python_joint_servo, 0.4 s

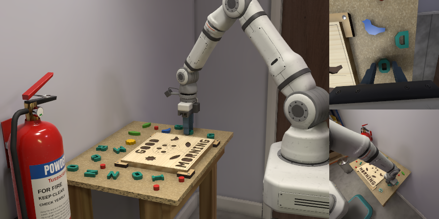R joints 29 35 109 0 36 -24, 504 -251 19, 0 -1 -100, -9 -100 1, 40. Torso joints 502. Base. Camera 92 1282 579, 30 -91 -29, -95 -31 -3
arm.servo_j([0.512, 0.610, 1.900, -0.007, 0.627, -0.414])
arm.gripper.move(0.040)
torso.move(0.502)
base.move(0.000, 0.000, 0.000)

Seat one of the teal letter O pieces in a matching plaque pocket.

arm.gripper.move(0.000)
